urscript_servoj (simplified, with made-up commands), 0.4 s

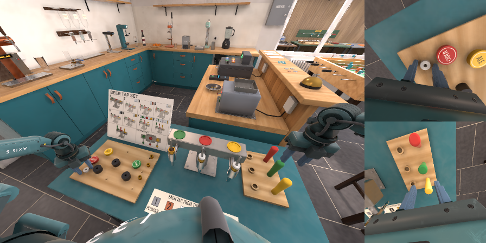R joints 111 63 -123 104 -84 74 -138, 441 -340 186, 0 0 -100, -10 -100 0, 46. L joints 84 88 -120 91 -91 54 -128, 321 541 29, 0 0 -100, 75 -66 0, 37. Torso joints 453. Base. Head 11 40. Camera 113 16 590, 75 15 -64, 19 -98 0
right: servoj([1.9373, 1.1015, -2.1479, 1.8071, -1.4609, 1.2957, -2.4001])
right: rq_move(149)
left: servoj([1.4605, 1.5286, -2.0916, 1.5881, -1.5846, 0.9432, -2.2298])
left: rq_move(169)
set_torso([0.453])
set_base([0.000, 0.000, 0.0000])
set_head([0.1931, 0.6997])

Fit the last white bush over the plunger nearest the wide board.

left: rq_move(255)
